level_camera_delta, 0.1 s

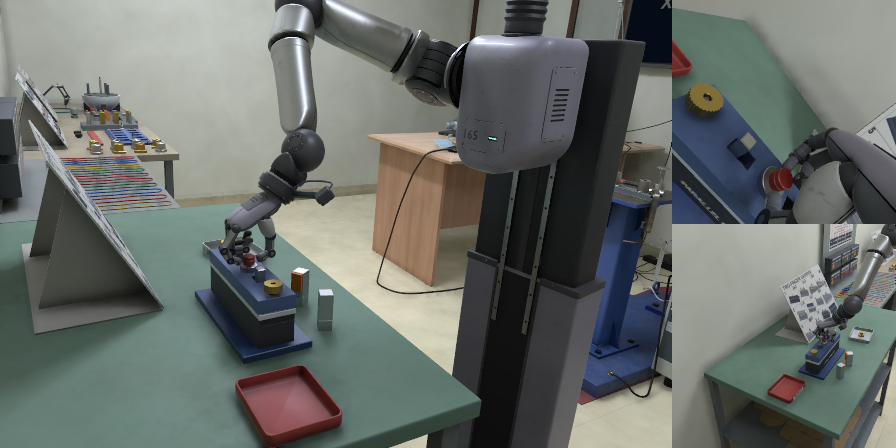R -122 335 804, 0 100 0, -87 0 -50, 14, tips 14 21 90, 14 58 91, 5 37 62, -8 34 55. Base. Camera 436, 2 31 95, 100 -5 0

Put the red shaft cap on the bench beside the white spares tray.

R500501500500500500499t500502500i500498500m500500500r500500500 B500500500
